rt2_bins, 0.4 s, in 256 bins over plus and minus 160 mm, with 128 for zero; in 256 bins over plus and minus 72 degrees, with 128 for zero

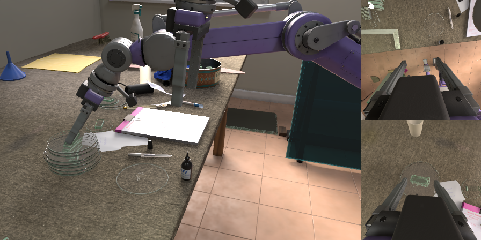R 763 34 101, 51 14 -85, 26 -96 0, 73. L 448 141 290, 8 0 -100, -3 -100 0, 80. Camera 315 645 481, 24 -87 -43, -96 -28 3

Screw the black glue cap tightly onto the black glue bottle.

0 105 109 137 125 137 147 52 115 98 75 127 101 119 26
